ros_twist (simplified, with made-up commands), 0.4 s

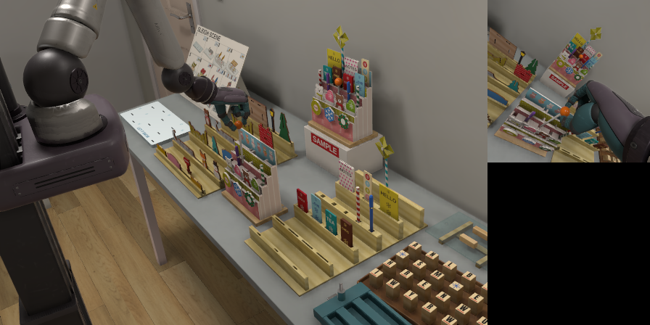R 468 209 264, 18 2 -98, 97 16 18, 9, tips 15 29 124, 16 63 126, 7 44 67, -10 41 59, -21 41 53. Base. Camera 81 -1037 917, 25 82 -51, 92 -36 -13

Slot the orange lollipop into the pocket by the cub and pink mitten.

twist: {linear: {x: 0.016, y: 0.003, z: -0.054}, angular: {x: -0.03, y: -0.02, z: 0.00}}
gripper: {position: 0.000}
thumb: {thumb_x: 0.000, thumb_y: 0.000, thumb_z: 0.000}
index: {index_x: 0.000, index_y: 0.000, index_z: 0.000}
middle: {middle_x: 0.000, middle_y: 0.000, middle_z: 0.000}
ring: {ring_x: 0.000, ring_y: 0.000, ring_z: 0.000}
little: {little_x: 0.000, little_y: 0.000, little_z: 0.000}
cmd_vel: {linear: {x: 0.000, y: 0.000}, angular: {z: 0.000}}
